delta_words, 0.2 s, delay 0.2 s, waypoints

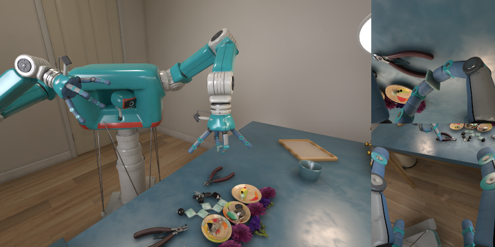R -295 119 572, 87 49 -10, -48 76 -44, 126, tips 0 -73 123, 72 0 123, 0 72 123, -72 0 123. L 111 274 509, 4 99 -11, -13 11 98, 1, tips 0 9 110, 98 0 107, 0 -6 107, -96 0 109. Camera 333, 0 33 94, 100 1 0

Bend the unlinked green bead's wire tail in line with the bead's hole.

R right 22 down 4 near 23 tipaway 15 cw 7 tipright 3 L right 8 down 1 near 30 tipnear 11 ccw 2 tipright 1 close 1t500488491i500500500m500518482r500500500
